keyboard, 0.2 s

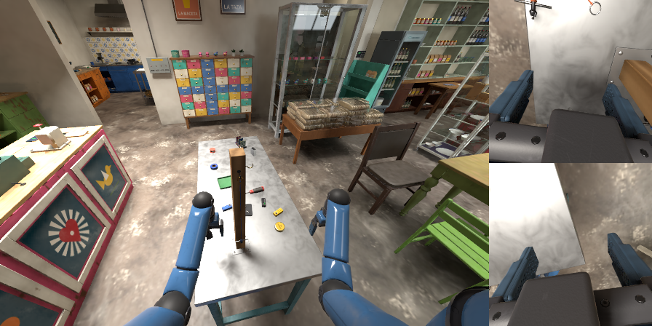R 360 723 434, 0 100 0, 100 0 10, 94. L -156 723 419, 0 100 0, 100 0 10, 94. Base. Camera 844, 0 60 80, 100 0 0

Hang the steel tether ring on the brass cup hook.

B 12 -7 0.0
